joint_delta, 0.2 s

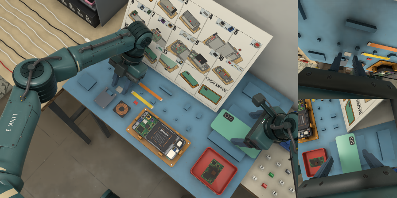R joints 74 17 -75 57 -92 78 -54, 592 -58 75, 1 34 -94, 100 0 1, 90. L joints 73 37 -87 55 92 -105 18, 476 330 20, -50 1 -86, -1 -100 0, 34. Torso joints 376. Base. Camera 260 39 861, 27 21 -94, 63 -78 1

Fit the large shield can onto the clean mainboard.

L496497500495498504497500 B500500500
